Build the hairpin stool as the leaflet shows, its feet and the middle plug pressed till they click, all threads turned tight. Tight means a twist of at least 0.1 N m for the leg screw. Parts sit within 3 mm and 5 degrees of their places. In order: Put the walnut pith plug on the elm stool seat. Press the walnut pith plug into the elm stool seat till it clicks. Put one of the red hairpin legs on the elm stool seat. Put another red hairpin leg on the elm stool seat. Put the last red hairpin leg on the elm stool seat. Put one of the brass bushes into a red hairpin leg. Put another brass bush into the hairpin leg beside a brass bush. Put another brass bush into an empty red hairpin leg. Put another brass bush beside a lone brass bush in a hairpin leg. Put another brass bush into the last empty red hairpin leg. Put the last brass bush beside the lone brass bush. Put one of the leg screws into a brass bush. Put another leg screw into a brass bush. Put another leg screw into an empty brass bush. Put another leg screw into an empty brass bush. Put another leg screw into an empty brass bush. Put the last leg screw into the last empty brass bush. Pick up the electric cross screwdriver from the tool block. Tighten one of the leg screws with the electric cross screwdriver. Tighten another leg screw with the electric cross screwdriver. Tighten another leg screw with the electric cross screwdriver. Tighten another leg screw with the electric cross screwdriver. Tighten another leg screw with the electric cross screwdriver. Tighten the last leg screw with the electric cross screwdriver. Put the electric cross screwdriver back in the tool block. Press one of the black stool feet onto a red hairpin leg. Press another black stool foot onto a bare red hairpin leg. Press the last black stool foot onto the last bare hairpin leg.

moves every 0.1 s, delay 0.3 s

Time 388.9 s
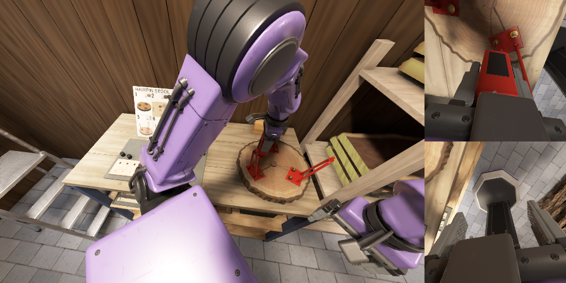C549 R572598262500600500554500416094e593524183 L555613344500600501481501402046e509510293 E558549

hold
hold
hold
L501508500
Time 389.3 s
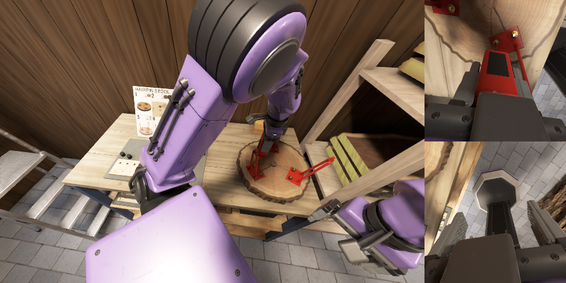C549 R572598262500600500554500416094e593524183 L555613344500600501482501402046e509510293 E558549

hold
hold
hold
L501505500
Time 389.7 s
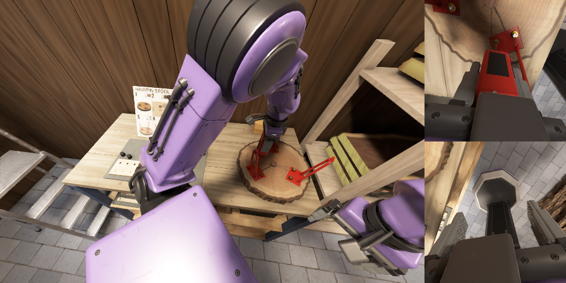C549 R572598262500600500554500416094e593524183 L555613344500600501483501401046e509510293 E558549

L501502500
L501501500499500500500
L501500500499497500500
L500499500500494499500
L500498500500493499500
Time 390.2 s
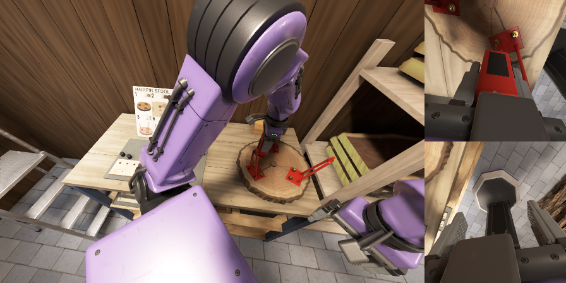C549 R572598262500600500554500416094e593524183 L555613344500600501483501402046e509510293 E558549

L500496500500495499500
L501493499
L505485496500500499500
L509478490500502500500
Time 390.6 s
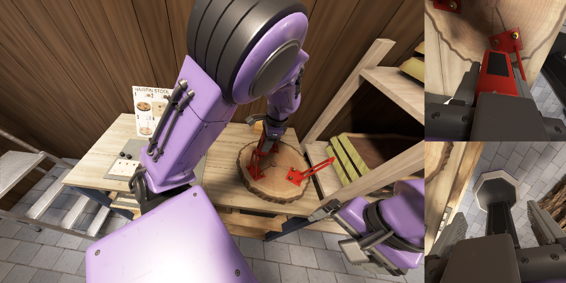C549 R572598262500600500554500416094e593524183 L554613343500600500489500401046e509510292 E558549

L513477477500505500500e489494489
L514484466500508500500e486492493
L510496467500507500500e487493500
L505506476500505500500e493497503
